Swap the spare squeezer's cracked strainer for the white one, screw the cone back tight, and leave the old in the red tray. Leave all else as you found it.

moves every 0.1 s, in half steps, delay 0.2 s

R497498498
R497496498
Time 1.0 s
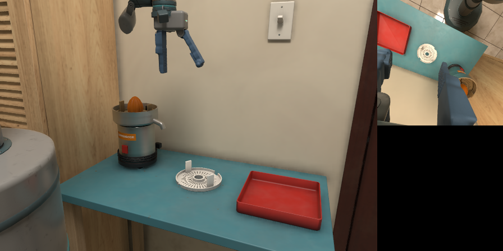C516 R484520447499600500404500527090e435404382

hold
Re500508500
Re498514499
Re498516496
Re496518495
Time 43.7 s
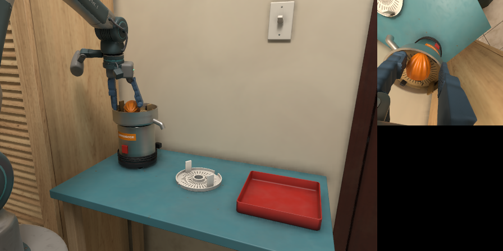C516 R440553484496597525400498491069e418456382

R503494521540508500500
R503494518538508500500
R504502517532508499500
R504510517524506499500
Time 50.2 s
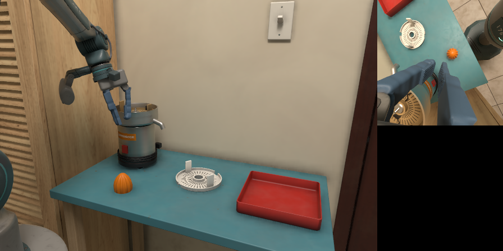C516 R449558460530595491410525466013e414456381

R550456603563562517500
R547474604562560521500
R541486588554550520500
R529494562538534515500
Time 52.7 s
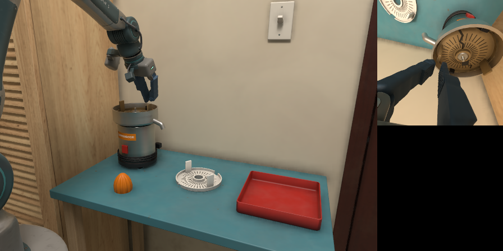C516 R465550495521589540411500547013e421458385

R502516497
R505504496
R505498496
hold
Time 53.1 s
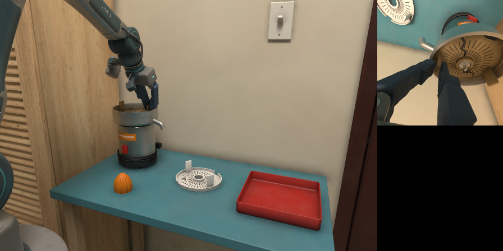C516 R466556495521589540411500547013e422459387

hold
R499498497500500500487
hold
hold
hold
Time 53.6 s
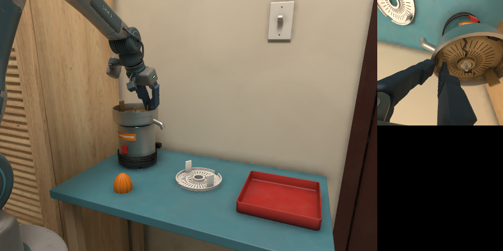C516 R466556495521589540411500547008e422459387

hold
hold
R498482499
R498466499
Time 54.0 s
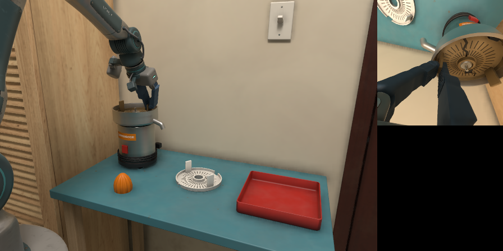C516 R466556495521589540412500547005e422459387

R497444498
R500436496
R517438485500504500500
R538454470499508502500
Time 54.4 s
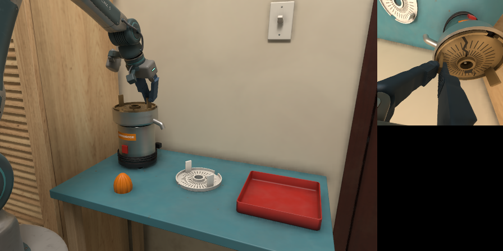C516 R466548495521589540411500546005e421458385

R566474449499514502500
R588490433499518502500
R601498424499520502500
R604500424498522499500
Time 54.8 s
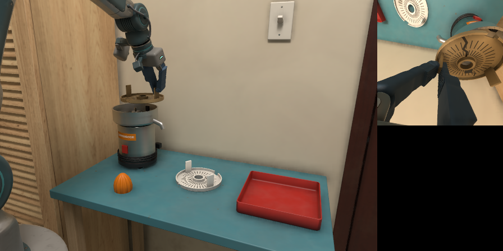C516 R476541487523590538415499553005e422456380

R602506423498522499500
R601512424498522499500
R601522424498520499500
R598532425498520499500
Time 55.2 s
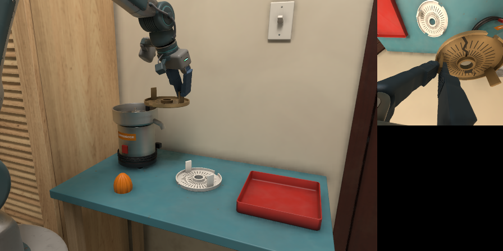C516 R498542472527590533424499565005e427456376

R596542428499520497500
R592550431499520497500
R588558433499520497500
R586564436499520497500
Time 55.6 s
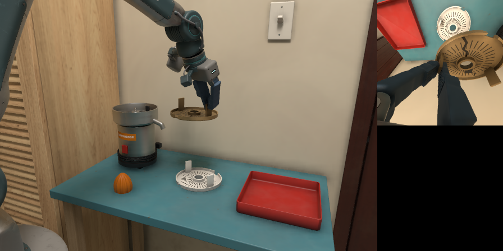C516 R520550457532590529434499575005e434457375

R585568438499518497500
R583568437501516498500
R580566438502516497500
R574560443500516496500
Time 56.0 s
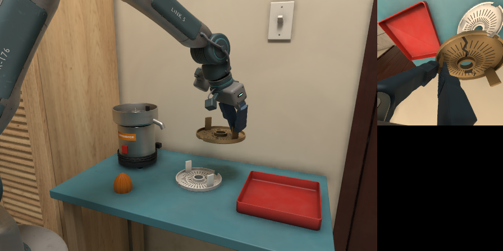C516 R539564443536590524445500583005e445462376

R558544459499512497500
R536528473501508498500
R516512486
hold
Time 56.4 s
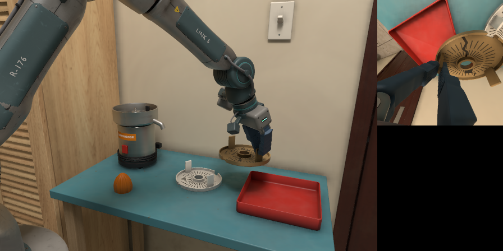C516 R554576433539590521454499589005e458468377

hold
hold
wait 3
R497494501
hold
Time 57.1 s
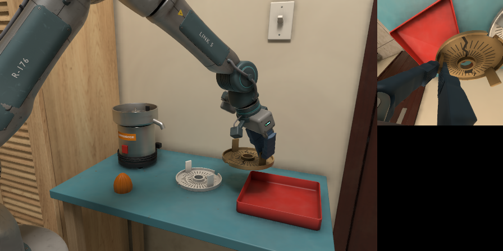C516 R554577432539589521454499589005e458469377

R496496500
hold
hold
R511502490
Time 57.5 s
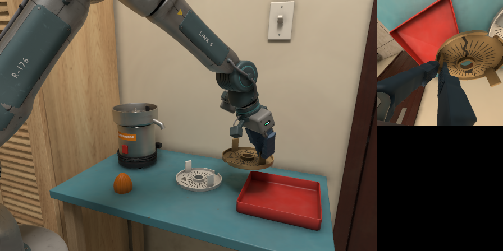C516 R554577432539589521454499589005e458468377

R526508478500502500500
R549520460
R567526448
R577538440
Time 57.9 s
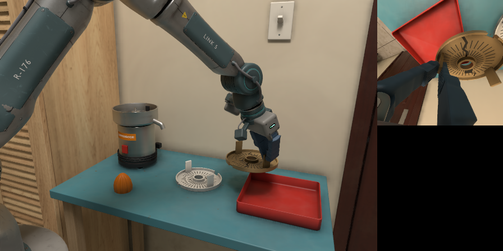C516 R558578430539590521455499589005e460470377

R573544442498502499500
R549556458
R523566479
R504562493
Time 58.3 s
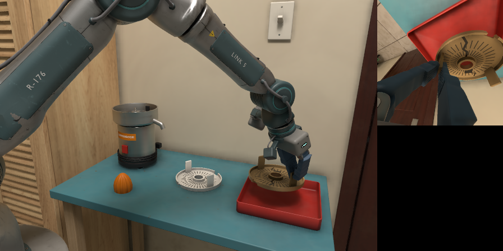C516 R574588418539590520455499589005e472477374

R498548499
R497530501
R498520499
R498508499
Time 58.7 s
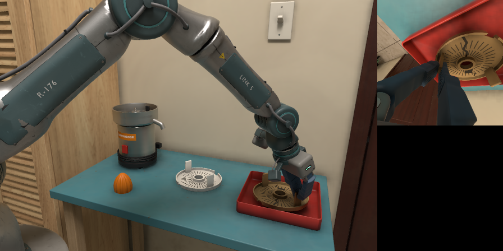C516 R576600417540590520455500590005e478484375

hold
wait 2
R497498498500500500512
hold
hold
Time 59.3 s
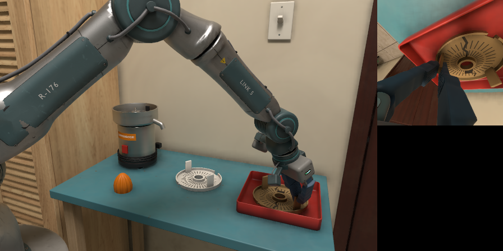C516 R576602417540589520456500590005e479485376

hold
R497494501
R496480502
R494464506
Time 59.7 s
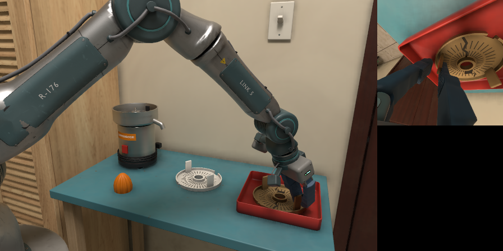C516 R576602417540590520456500590018e479485375

R491440506
R482428510
R456444524499498502500
R426472541497496505500
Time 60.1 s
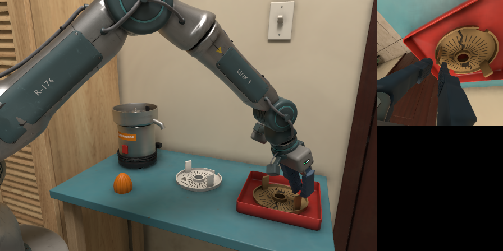C516 R574592418540589520456500590018e474480375

R406492554497494505500
R397496557497494505500
R393498560497494505500
R393498560497494508500
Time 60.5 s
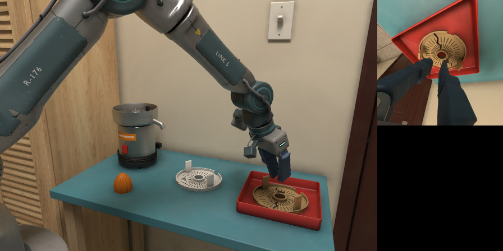C516 R556588429537591519452501588018e464473378

R393498560497494508500
R393496560497494508500
R396498559498496506500
R406498554498496506500
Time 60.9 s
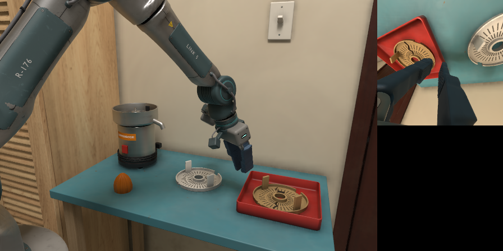C516 R536588439533593518449501586018e456469382

R429498540500496504500
R454498523500496504500
R477498509
hold
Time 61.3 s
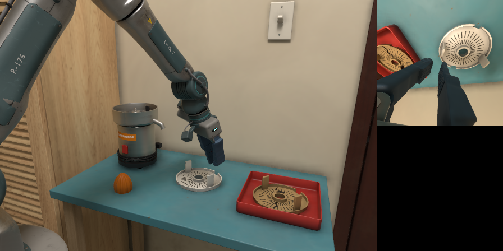C516 R519588449529594518447500585018e448466386

hold
hold
hold
hold
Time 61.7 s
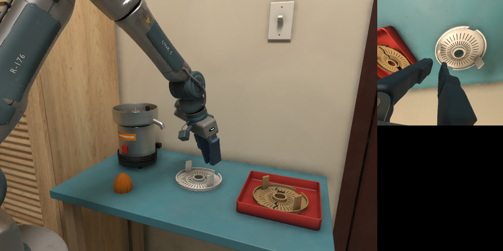C516 R517588450528594518446500584018e447466386

hold
R500512500501500498500
R504530500502498497500
R506550499502498497500
R505558496
R502550494501500498500
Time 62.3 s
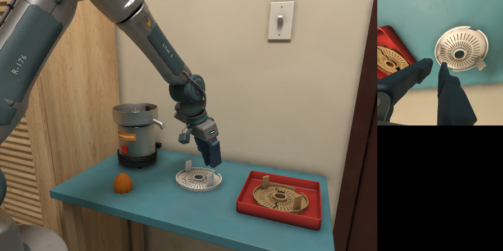C516 R518592450529594519446500584018e448467387

R502532494
R499514494
hold
hold
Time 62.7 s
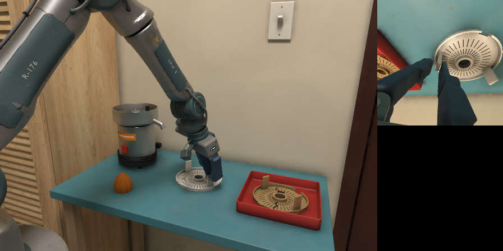C516 R519602450530593520446500584018e453472391

hold
R498498499500500500482
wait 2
R498496499
hold
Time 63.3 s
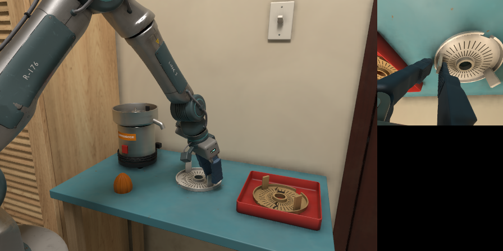C516 R519603449530593520446500584007e453472391

hold
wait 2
R498480499
R498458499
R497428498
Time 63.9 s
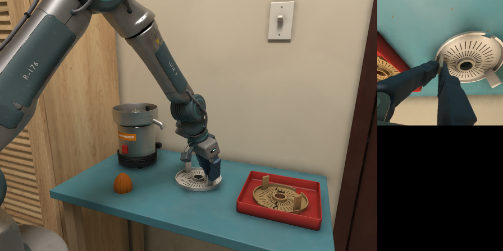C516 R519603449530593520446500584005e453472391

R496406500
R488390507500498500500
R481384514500494500500
R473380520500492500500
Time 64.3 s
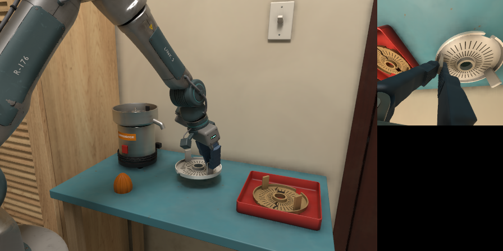C516 R519590449530593520445500584005e448466386

R468380524499492502500
R459384531499490502500
R451392540499488502500
R435408553499482502500
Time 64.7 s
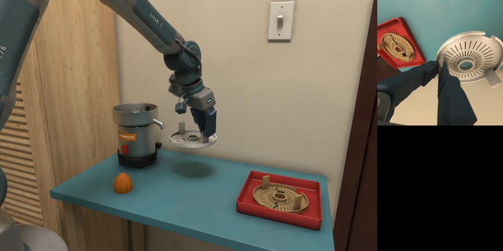C516 R514565453529593521441500581005e437459379

R422430566499478502500
R411456576500476500500
R403478580502474501500
R401492584502474501500
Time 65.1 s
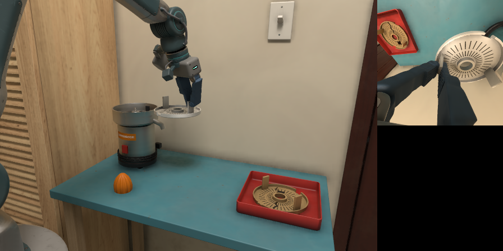C516 R501546464526594523432501573005e430457376

R402498582502474501500
R404498579502474501500
R410498573503476502500
R433498557504482500500
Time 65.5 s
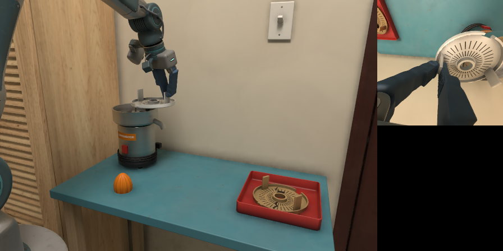C516 R481544482522594527420501559005e425457382

R457498537503488499500
R480498516502492501500
hold
hold
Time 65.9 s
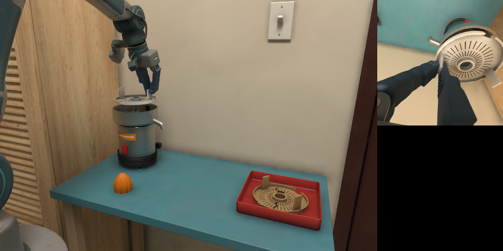C516 R466543494518593531412501548005e422459387

hold
hold
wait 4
R499498497
hold
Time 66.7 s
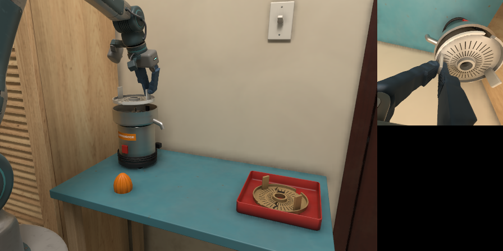C516 R466544494517593532411500547005e422459387

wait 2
R501512498500502500500
R502528501
R502538501
R500534500
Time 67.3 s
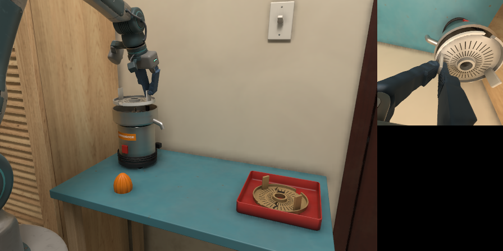C516 R466546494517593531412500547005e423459387

R499534497
R498532499
R498526499
R498518499
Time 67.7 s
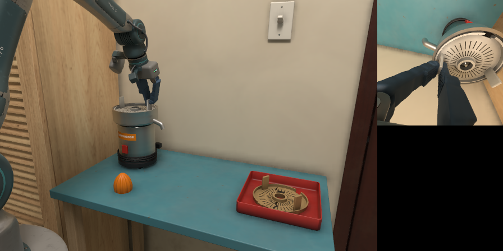C516 R466555495517593531412500547005e424461390

hold
R500502500
hold
hold
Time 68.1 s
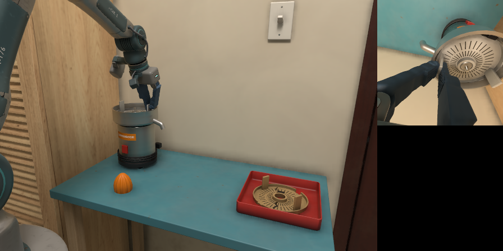C516 R466557495517593532412500547005e424461391

hold
R498500499
R498498499500500500510
R498498499500500500507
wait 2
R499496497
R498482499
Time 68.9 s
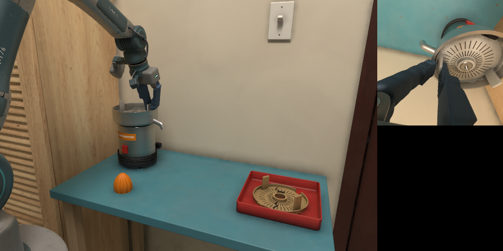C516 R466557495516593532412500547012e424461391

R496464500
R493438493499496497500
R489426481499490494540
R478442450499470490540
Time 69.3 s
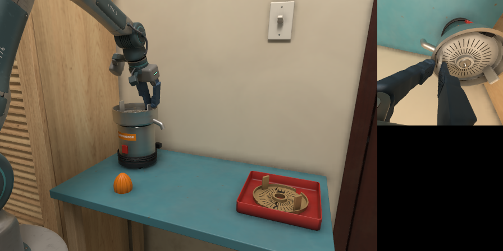C516 R466554495517593532412500547013e424461390

R465472421496448483540
R456498398495434478540
R452516393491430477538
R453544396483432482500
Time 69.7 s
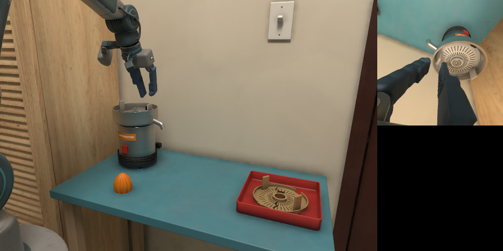C516 R460543483516592535403509521048e417453372

R458570406477440488500
R464592420471448493500
R467602429469456497500
R469608433468458501500
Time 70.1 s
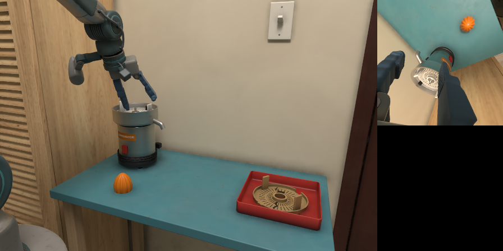C516 R452552464513594533405521477072e413451362

R472608432469458504500
R474602433471460505500
R474594441473464504500
R480570454481472504500
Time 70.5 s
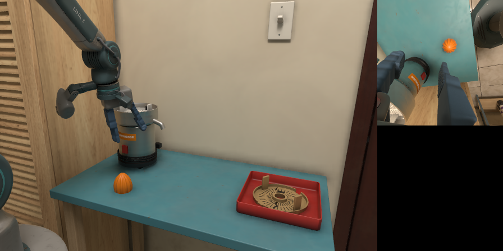C516 R446574449505599515418513444072e416452369

R486544470488482504500
R494518484493492503500
hold
hold
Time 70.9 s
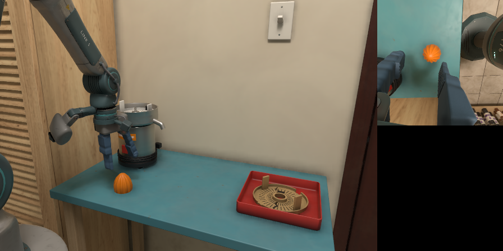C516 R442590440501600501432502427072e419455378

hold
hold
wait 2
R501510498500500500496
R502524497
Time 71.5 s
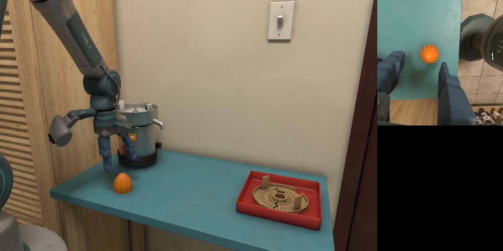C516 R442591439500600500433500426072e419455379

R505546496
R507560497
R507562500
R506550502
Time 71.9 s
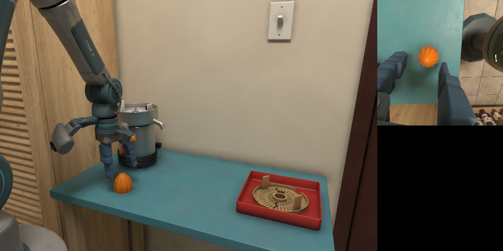C516 R443598439500600500433500426068e421457383

R503536502
R502524501
R502512501
hold
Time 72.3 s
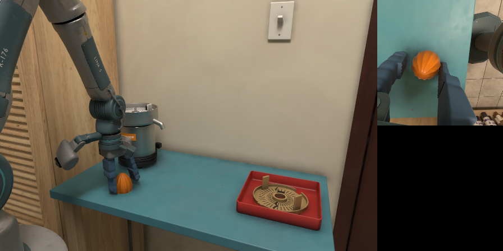C516 R444609439500600500433500426068e426463393

hold
R498498499500500500460
R498498499500500500460
R498498499500500500460
R499498497500500500460
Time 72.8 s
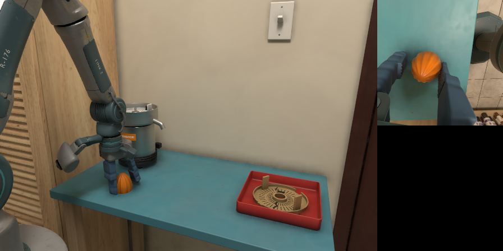C516 R444610440500600500433500426065e426463394

R499498497500500500490
R499498497500500500490
R498498499500500500490
hold
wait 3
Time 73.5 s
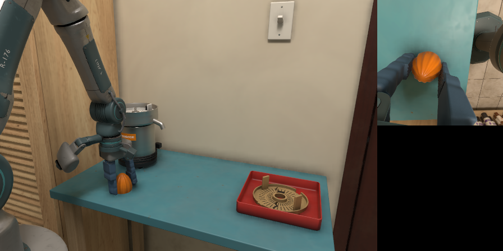C516 R444609439500600500433500426055e426463394

hold
R500482500
R501462498
R501434498503500499500
R500414500503498499500
R501402513507488497500
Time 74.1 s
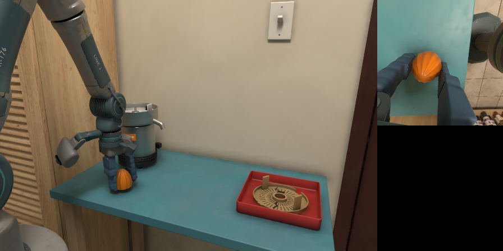C516 R444602440500600500433500426055e424460388

R506398528512474493500
R511396545518462487500
R515394557521452485500
R517394563524448482500
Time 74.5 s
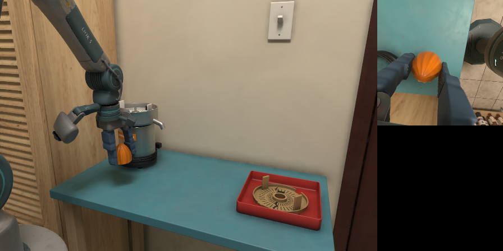C516 R445584444503600507443508418055e419455376

R517394563525448480500
R517396563522448476500
R516400567517444473500
R520410577506436473500
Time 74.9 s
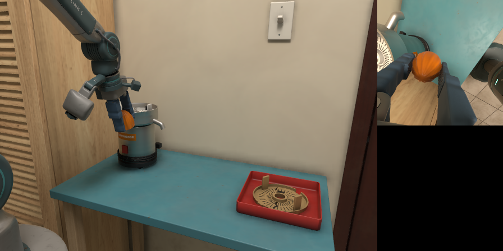C516 R448562457509596526480528406055e414451364

R521424585492428476500
R522450588476424482500
R520474587465422487500
R521490582460424496500
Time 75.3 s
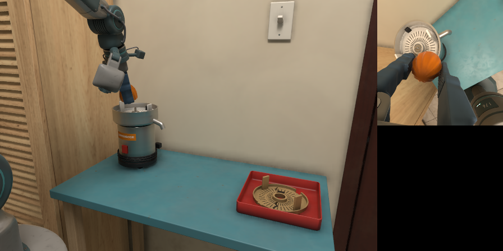C516 R453544474511594531532527409055e414452367

R517500573461428501500
R515518555469444504500
R508534536478462505500
R504540517489480502500
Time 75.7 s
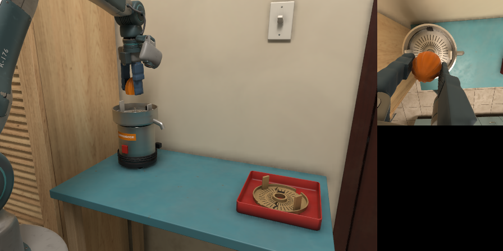C516 R457544493502600505579502439055e425466399

R501536506
R499520497
hold
hold
